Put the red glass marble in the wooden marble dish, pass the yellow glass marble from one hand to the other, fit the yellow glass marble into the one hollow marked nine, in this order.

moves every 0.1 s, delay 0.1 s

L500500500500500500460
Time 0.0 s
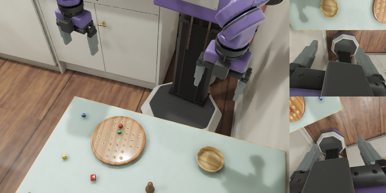C552 R453642417500600500412500548094e481555489 L550634366500600500412500548094e595552432

L496502500500499500460
L490507501500499500460
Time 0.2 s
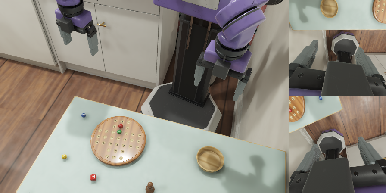C552 R453642417500600500412500548094e481555489 L550634366500600500412500548080e595552432

L478515502499497500466
L465524504499495500500
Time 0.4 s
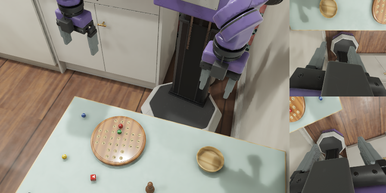C552 R453642417500600500412500548094e481555489 L548635366500600500412500547040e594553432

L453531505498493501500
L446536506498492501500
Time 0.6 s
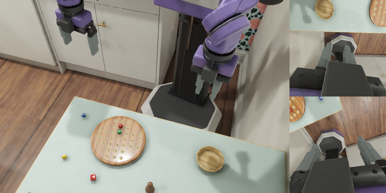C552 R453642417500600500412500548094e481555489 L542639367500600499410500544030e590554431

L443538506498492501500
L442539506498492501500
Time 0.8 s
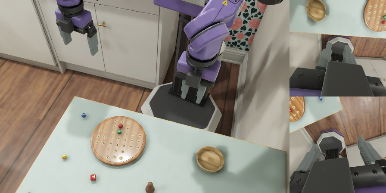C552 R453642417500600500412500548094e481555489 L533645368500600498408501540030e584557430

L442539506498492501500e462532489
L442539506498492501500e466536486
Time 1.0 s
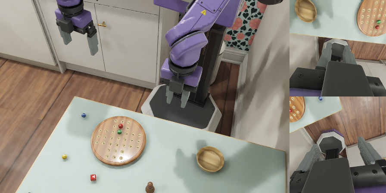C552 R453642417500600500412500548094e481555489 L523652369500600497407501536030e576562428

L442539506498492502500e471539483
L442539506497492502500e474543481
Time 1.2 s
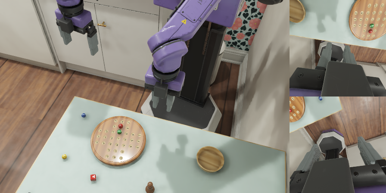C552 R453642417500600500412500548094e481555489 L514658370500600496405501531030e570568426

L442539506497491502500e475550479
L442539505497491502500e474558481
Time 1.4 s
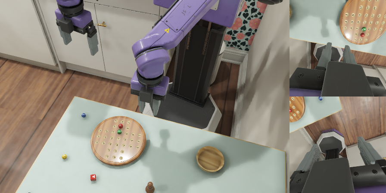C552 R453642417500600500412500548094e481555489 L504665371500600495404501527030e565575423

L447539504498491502500e475562486
L454538503498492502500e477563492
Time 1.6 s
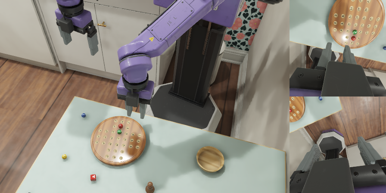C552 R453642417500600500412500548094e481555489 L494671372499600494402501522030e561584419

L467533502498493501500e483555497
L480526501498494501500e490539500
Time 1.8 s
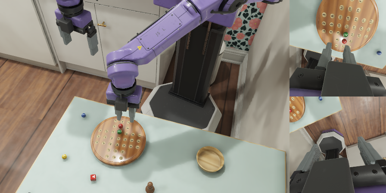C552 R453642417500600500412500548094e481555489 L487678372499600493402500518030e557595418

L490516500
L496508500
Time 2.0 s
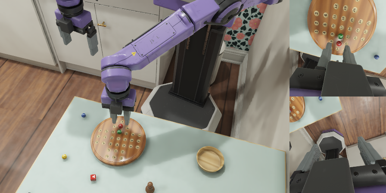C552 R453643417500600500412500548094e481555489 L484682373499600492401500514030e554603418

hold
hold
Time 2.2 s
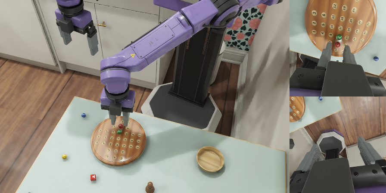C552 R453642417500600500412500548094e481555489 L483683373499600492401500513030e554606418

hold
L500501499
L500504499
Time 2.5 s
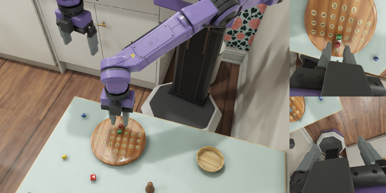C552 R453642417500600500412500548094e481555489 L483683373499600492401500513030e554606418

L500509499
L500514500
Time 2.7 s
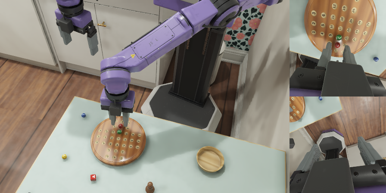C552 R453642417500600500412500548094e481555489 L483684373499600492401500513030e554606418

L500517500
L500515500
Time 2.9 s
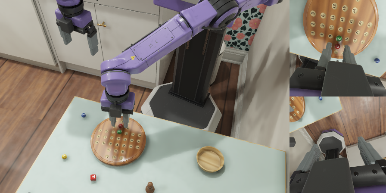C552 R453642417500600500412500548094e481555489 L483685372499600492401500513030e553608418

L500510500
hold
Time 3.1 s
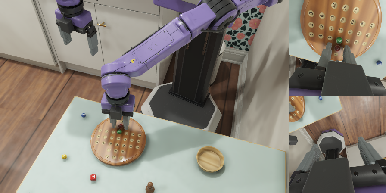C552 R453642417500600500412500548094e481555489 L483689372499600492401500513030e553610418

hold
hold
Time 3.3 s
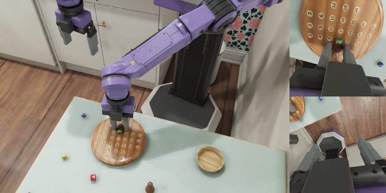C552 R453642417500600500412500548094e481555489 L483690372499600492401500513030e553611418

L500500500500500500482
hold
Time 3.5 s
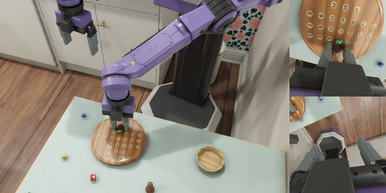C552 R453642417500600500412500548094e481555489 L483690372499600492401500513030e553611418

hold
hold
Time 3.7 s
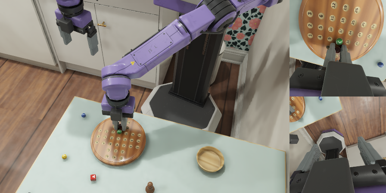C552 R453642417500600500412500548094e481555489 L483690372499600492401500513015e553611418

hold
L501500500500500500496
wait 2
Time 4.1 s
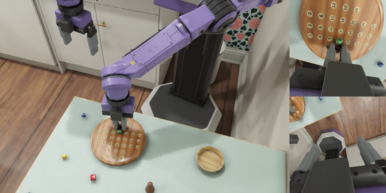C552 R453642417500600500412500548094e481555489 L483690372499600492401500513015e553611418

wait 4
L501500500
hold
hold
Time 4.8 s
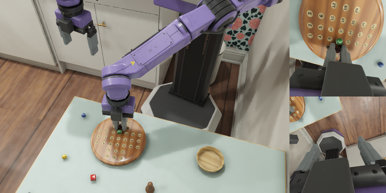C552 R453642417500600500412500548094e481555489 L483690372499600492401500513015e553610418

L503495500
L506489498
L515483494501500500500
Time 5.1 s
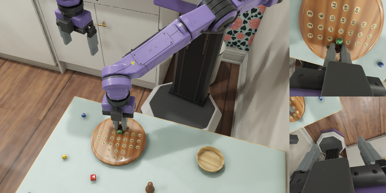C552 R453642417500600500412500548094e481555489 L483690372499600492401500513015e553610418

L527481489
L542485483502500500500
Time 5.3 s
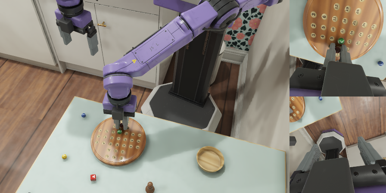C552 R453642417500600500412500548094e481555489 L485687372499600492401500514015e554606417

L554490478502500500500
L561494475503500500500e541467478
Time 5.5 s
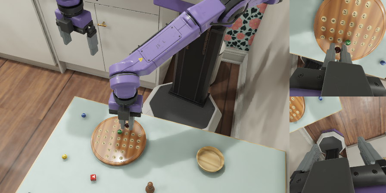C552 R453642417500600500412500548094e481555489 L491684369499600492401500514016e559599414

L564496474e544473477
L565498474503500499500
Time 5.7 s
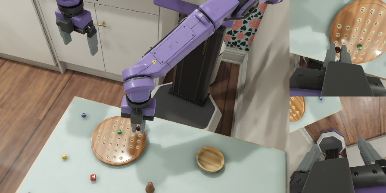C552 R453642417500600500412500548094e481555489 L501683365498600494401499513015e565593411

L565498473
L565498473502500499500
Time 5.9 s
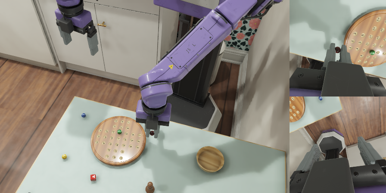C552 R453642417500600500412500548094e481555489 L512683361498600495401499514015e573589407

L565498473502500499500
L565499474
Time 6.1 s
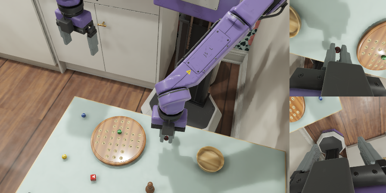C552 R453642417500600500412500548094e481555489 L523683356499600496401499514015e580586404

L564499474502500499500
L559503476502500499500
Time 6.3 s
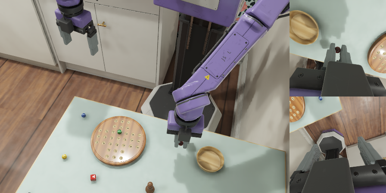C552 R453642417500600500412500548094e481555489 L533682351499600497401499514015e587584402

L550506479502500499500e531505490
L536510485502499499500
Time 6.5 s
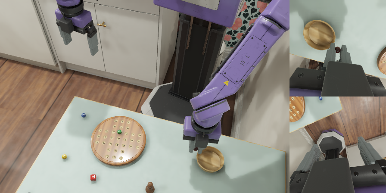C552 R453642417500600500412500548094e481555489 L544682347499600498401499514015e593584401

L522510491
L510508496
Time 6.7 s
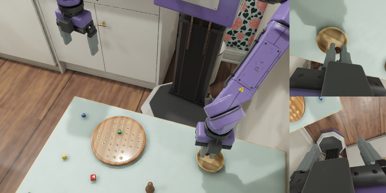C552 R453642417500600500412500548094e481555489 L551684344500600500401500513015e597585399

hold
L501501500
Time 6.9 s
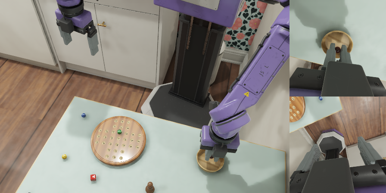C552 R453642417500600500412500548094e481555489 L553686343500600500401500513015e598586398

hold
hold
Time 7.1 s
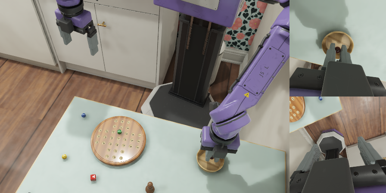C552 R453642417500600500412500548094e481555489 L554686343500600500401500513015e598586398

L500504500
L500509501
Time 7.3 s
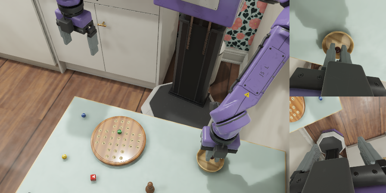C552 R453642417500600500412500548094e481555489 L554686343500600500401500513015e598586398

L500515501
L500517501
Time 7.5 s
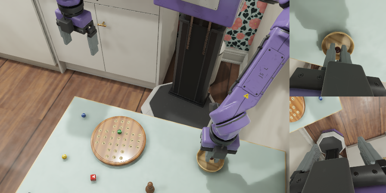C552 R453642417500600500412500548094e481555489 L554688343500600500401500513015e598587398

L500514501
L500510501
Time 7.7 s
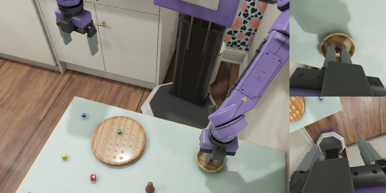C552 R453642417500600500412500548094e481555489 L554691343500600500401500513015e598588398

hold
L500502500500501500510
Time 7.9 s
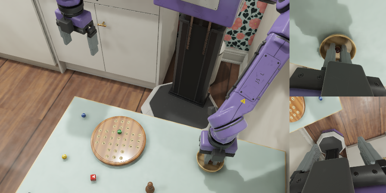C552 R453642417500600500412500548094e481555489 L554692343500600500401500513015e597589397

L500501500500500500507
hold
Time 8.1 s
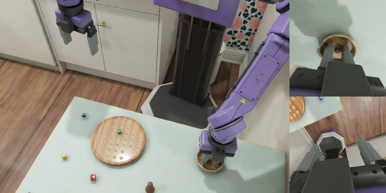C552 R453642417500600500412500548094e481555489 L554692344500600500401500513025e597589397

hold
hold
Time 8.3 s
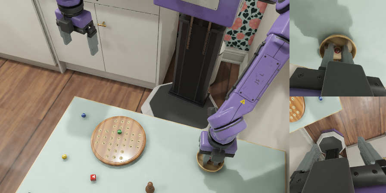C552 R453642417500600500412500548094e481555489 L554693343500600500401500513022e597590397

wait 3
L499499500
hold
hold
R499503494498500501460 L499494500500502501500
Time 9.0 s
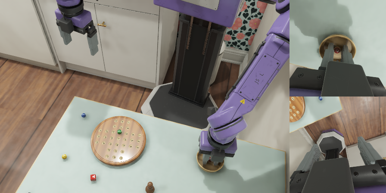C552 R453642417500600500412500548094e481555489 L553692343500600500401500513022e597590397

R497508485496499502460 L499488501500503502500
R495516470492499504460 L494479503501507505500
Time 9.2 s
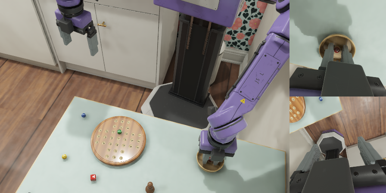C552 R452643416500600499412500548080e481555489 L553691343500600500401500514022e597589397

R492523457489498505466 L488474506502511508508
R491530446486498507500 L476474511503517512500
